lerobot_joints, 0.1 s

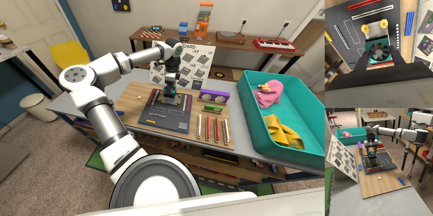R joints -40 106 86 102 74 91 48, 724 -110 953, 0 0 -100, 94 -35 0, 59. Torso joints 582. Base. Camera 246 -9 1369, 63 -7 -77, -11 -99 0
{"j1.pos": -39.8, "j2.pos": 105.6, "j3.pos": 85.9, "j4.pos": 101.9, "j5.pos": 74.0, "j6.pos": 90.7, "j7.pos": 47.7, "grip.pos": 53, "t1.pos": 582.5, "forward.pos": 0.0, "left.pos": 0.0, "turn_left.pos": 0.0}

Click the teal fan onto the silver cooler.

{"j1.pos": -39.6, "j2.pos": 105.1, "j3.pos": 86.4, "j4.pos": 102.2, "j5.pos": 74.5, "j6.pos": 90.1, "j7.pos": 47.4, "grip.pos": 45, "t1.pos": 582.5, "forward.pos": 0.1, "left.pos": 0.0, "turn_left.pos": 0.0}
